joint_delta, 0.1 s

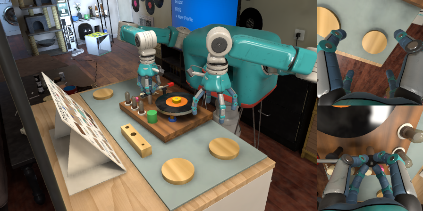R joints 106 41 -73 93 -76 94 -57, 466 -75 105, 2 0 -100, 67 -74 1, 15, tips 0 -13 122, 17 0 123, 0 15 123, -13 0 122. L joints 101 69 -66 94 -73 104 -73, 489 283 168, 1 -1 -100, -54 -84 0, 110, tips 0 62 123, 62 0 123, 0 -62 123, -61 0 123. Torso joints 273. Base. Camera 1059 710 584, -55 -68 -49, -75 65 -6

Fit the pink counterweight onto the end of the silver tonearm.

R500500500500500500500485t501511495i476502485m504477485r515503492 L500500500500500500500501t500500500i500500500m500500500r500500500 B500500500
